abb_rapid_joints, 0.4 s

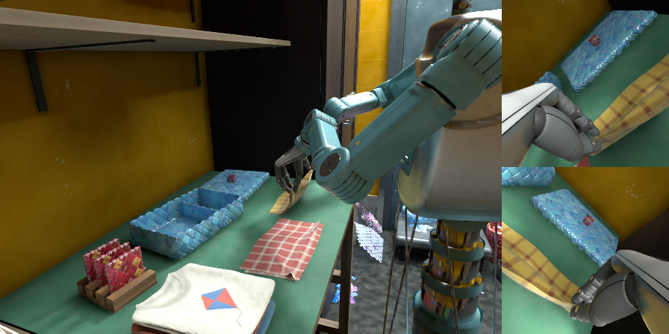R joints 50 55 -69 119 30 -71 66, 449 -233 883, -7 0 -100, 100 -1 -7, 0, tips 14 34 126, 21 47 125, 4 49 127. L joints 46 8 -65 98 10 -94 65, 454 -11 880, -7 0 -100, -100 1 7, 0, tips 14 -33 125, 22 -47 125, 5 -47 125. Torso joints 348. Base. Camera 173 942 1258, 38 -88 -30, -92 -38 -5
T_ROB_R: MoveAbsJ [50.0,55.4,-68.8,118.9,30.2,-71.2,66.2], vmax, fine, tool0;
T_ROB_R: g_MoveTo 0.0;
T_ROB_R: Set_thumb [13.5,33.5,125.6];
T_ROB_R: Set_index [21.4,47.2,124.5];
T_ROB_R: Set_middle [4.4,49.5,126.6];
T_ROB_L: MoveAbsJ [45.9,8.3,-65.2,98.4,10.4,-93.8,65.2], vmax, fine, tool0;
T_ROB_L: g_MoveTo 0.0;
T_ROB_L: Set_thumb [14.4,-32.6,125.0];
T_ROB_L: Set_index [21.8,-47.1,124.6];
T_ROB_L: Set_middle [4.7,-46.9,125.5];
Set_torso [347.6];
Set_base [0.0,0.0,0.0];

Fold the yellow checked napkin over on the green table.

T_ROB_R: MoveAbsJ [47.9,55.4,-73.0,117.2,37.1,-71.6,65.5], vmax, fine, tool0;
T_ROB_R: Set_thumb [15.7,48.9,121.3];
T_ROB_R: Set_index [20.4,40.2,121.5];
T_ROB_R: Set_middle [4.0,43.9,123.3];
T_ROB_L: MoveAbsJ [41.2,8.5,-65.7,96.7,17.2,-95.0,65.7], vmax, fine, tool0;
T_ROB_L: Set_thumb [16.0,-46.1,121.4];
T_ROB_L: Set_index [20.5,-40.5,122.1];
T_ROB_L: Set_middle [4.8,-43.3,123.6];
